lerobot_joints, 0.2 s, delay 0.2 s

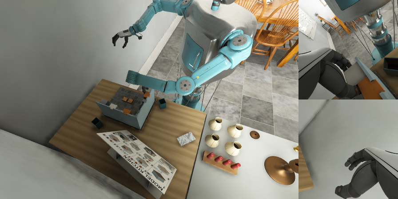R joints 63 75 -74 119 8 -49 83, 549 -358 302, 52 -5 -85, 85 -9 52, 56, tips 15 11 124, 24 82 126, 7 82 125. L joints 68 10 -62 57 92 -97 -90, 465 50 191, -1 4 -100, 69 72 2, 46, tips 15 -12 125, 24 -73 125, 6 -73 125. Torso joints 390. Base. Camera 605 630 917, -14 -55 -82, -94 33 -6
{"right_j1.pos": 63.3, "right_j2.pos": 74.9, "right_j3.pos": -74.4, "right_j4.pos": 118.6, "right_j5.pos": 7.5, "right_j6.pos": -49.0, "right_j7.pos": 83.0, "right_grip.pos": 58, "right_thumb_x.pos": 15.1, "right_thumb_y.pos": 11.4, "right_thumb_z.pos": 124.2, "right_index_x.pos": 24.2, "right_index_y.pos": 82.3, "right_index_z.pos": 125.7, "right_middle_x.pos": 6.8, "right_middle_y.pos": 81.8, "right_middle_z.pos": 125.1, "left_j1.pos": 67.5, "left_j2.pos": 9.8, "left_j3.pos": -61.9, "left_j4.pos": 57.2, "left_j5.pos": 91.5, "left_j6.pos": -96.9, "left_j7.pos": -89.9, "left_grip.pos": 48, "left_thumb_x.pos": 15.3, "left_thumb_y.pos": -12.1, "left_thumb_z.pos": 124.5, "left_index_x.pos": 23.8, "left_index_y.pos": -73.3, "left_index_z.pos": 125.4, "left_middle_x.pos": 6.4, "left_middle_y.pos": -73.2, "left_middle_z.pos": 125.2, "t1.pos": 389.6, "forward.pos": 0.0, "left.pos": 0.0, "turn_left.pos": 0.0}

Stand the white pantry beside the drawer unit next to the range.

{"right_j1.pos": 63.3, "right_j2.pos": 74.8, "right_j3.pos": -74.4, "right_j4.pos": 118.7, "right_j5.pos": 7.6, "right_j6.pos": -49.3, "right_j7.pos": 82.9, "right_grip.pos": 58, "right_thumb_x.pos": 15.2, "right_thumb_y.pos": 11.1, "right_thumb_z.pos": 124.2, "right_index_x.pos": 24.2, "right_index_y.pos": 82.5, "right_index_z.pos": 125.7, "right_middle_x.pos": 6.7, "right_middle_y.pos": 81.9, "right_middle_z.pos": 125.2, "left_j1.pos": 67.2, "left_j2.pos": 16.8, "left_j3.pos": -56.2, "left_j4.pos": 66.6, "left_j5.pos": 94.5, "left_j6.pos": -95.9, "left_j7.pos": -77.6, "left_grip.pos": 60, "left_thumb_x.pos": 15.3, "left_thumb_y.pos": -8.9, "left_thumb_z.pos": 124.5, "left_index_x.pos": 23.9, "left_index_y.pos": -82.0, "left_index_z.pos": 125.4, "left_middle_x.pos": 6.5, "left_middle_y.pos": -82.0, "left_middle_z.pos": 125.2, "t1.pos": 389.6, "forward.pos": 0.0, "left.pos": -0.1, "turn_left.pos": 0.0}
